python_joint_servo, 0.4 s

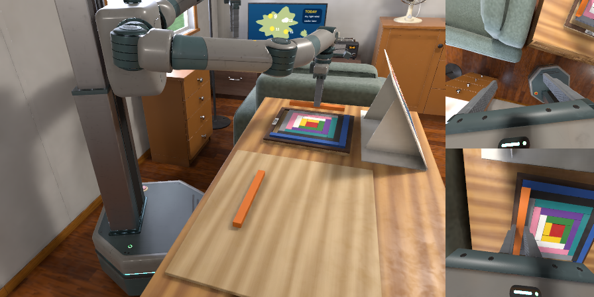R joints 84 5 -84 58 -98 91 78, 734 -1 71, 0 0 -100, -44 -90 0, 21. L joints 108 68 -79 125 112 -108 62, 433 361 293, 0 0 -100, 0 -100 0, 128. Torso joints 581. Base. Camera 276 -1203 595, 5 86 -51, 100 -7 -3
right.servo_j([1.459, 0.093, -1.473, 1.005, -1.712, 1.585, 1.362])
right.gripper.move(0.021)
left.servo_j([1.878, 1.182, -1.384, 2.188, 1.950, -1.878, 1.078])
left.gripper.move(0.128)
torso.move(0.581)
base.move(0.000, 0.000, 0.000)

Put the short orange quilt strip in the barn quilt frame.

right.servo_j([1.429, 0.093, -1.485, 0.994, -1.732, 1.549, 1.353])
right.gripper.move(0.018)
